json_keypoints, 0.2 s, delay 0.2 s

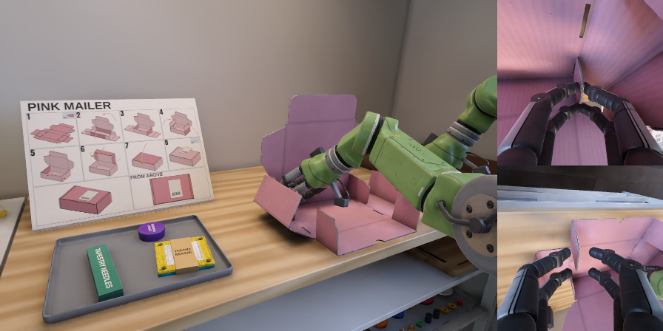R 446 -119 87, 34 32 -89, -11 95 29, 26, tips 18 -21 147, 18 21 146, -18 21 147, -18 -21 147. L 593 124 67, 69 22 -68, -16 97 15, 0, tips 19 7 146, 18 -6 145, -18 -5 145, -18 5 145. Base. Camera 15 547 353, 84 -45 -29, -46 -89 3
{"right": {"points": [405.5, -156.8, 193.0, 448.9, -141.0, 79.8, 443.7, -97.1, 93.5], "thumb": [18.2, -20.8, 146.6], "index": [18.4, 21.5, 146.3], "middle": [-18.4, 20.8, 146.5], "ring": [-18.4, -21.0, 146.6]}, "left": {"points": [509.4, 96.9, 149.3, 591.1, 133.3, 68.7, 594.3, 113.8, 65.6], "thumb": [18.5, 6.7, 146.1], "index": [18.4, -6.3, 145.4], "middle": [-18.4, -4.8, 145.2], "ring": [-18.4, 5.3, 144.9]}, "base": [0.0, 0.0, 0.000]}

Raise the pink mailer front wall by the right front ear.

{"right": {"points": [405.4, -157.0, 185.8, 449.0, -139.7, 73.3, 444.1, -98.9, 85.9], "thumb": [18.2, -17.8, 146.6], "index": [18.4, 19.4, 146.3], "middle": [-18.4, 17.8, 146.5], "ring": [-18.4, -18.0, 146.6]}, "left": {"points": [509.4, 97.2, 144.4, 590.5, 133.6, 63.1, 593.6, 114.1, 60.0], "thumb": [18.3, -10.5, 136.9], "index": [17.4, 15.9, 134.3], "middle": [-18.4, 16.7, 132.5], "ring": [-18.4, -17.1, 131.9]}, "base": [0.1, 0.0, 0.000]}
